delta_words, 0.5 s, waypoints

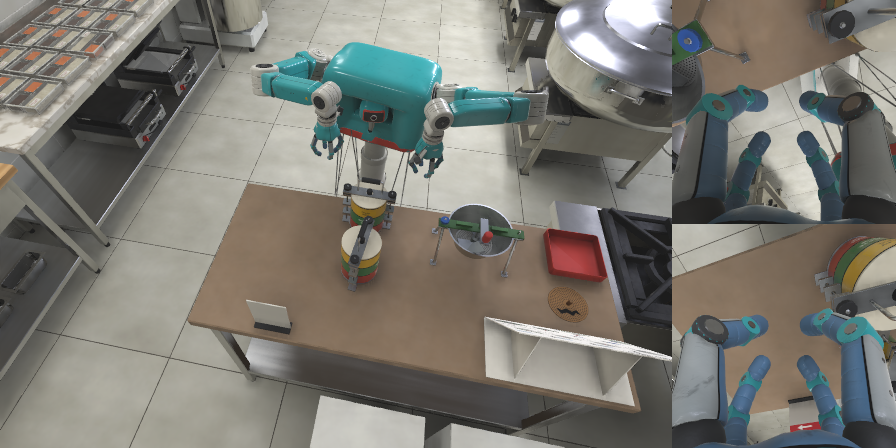R -26 896 950, 0 100 0, 29 0 -96, 38, tips 0 -26 123, 26 0 123, 0 25 123, -26 0 123. L 289 897 870, 0 100 -1, -98 -1 -19, 38, tips 0 25 123, 26 0 123, 0 -26 123, -25 0 123. Base. Camera 1201, 0 81 59, 100 0 0

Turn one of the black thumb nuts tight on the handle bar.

R right 2 down 2 near 2 tipaway 0 open 1t500499500i500500500m500500500r500500500 L down 2 tipaway 0 close 1i500500500m500501500r500500500 B500500500
